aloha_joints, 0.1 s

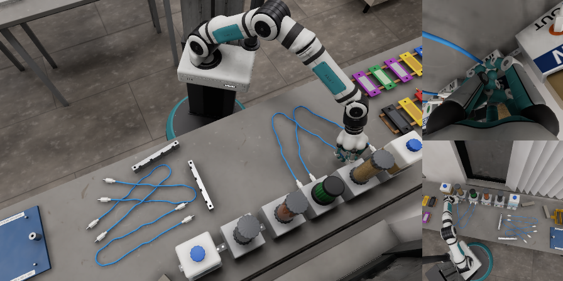R joints -66 42 77 -22 38 45, 417 651 62, 39 28 -88, 72 51 48, 22, tips 0 24 107, 7 -18 143, -15 -18 80, 4 -7 126, -12 -19 146. Torso joints 592. Base. Camera 931 208 1097, -42 -9 -90, -20 98 0
[-1.145, 0.733, 1.344, -0.388, 0.662, 0.789, 0.14, 0.000, 0.024, 0.107, 0.007, -0.018, 0.143, -0.015, -0.018, 0.080, 0.004, -0.007, 0.126, -0.012, -0.019, 0.146, 0.592, 0.000, 0.000, 0.000]

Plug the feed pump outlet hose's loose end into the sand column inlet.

[-1.149, 0.722, 1.382, -0.435, 0.619, 0.835, 0.19, 0.000, 0.028, 0.100, -0.008, 0.002, 0.131, -0.013, -0.017, 0.093, 0.012, -0.016, 0.110, 0.001, -0.003, 0.138, 0.591, 0.000, 0.000, -0.001]
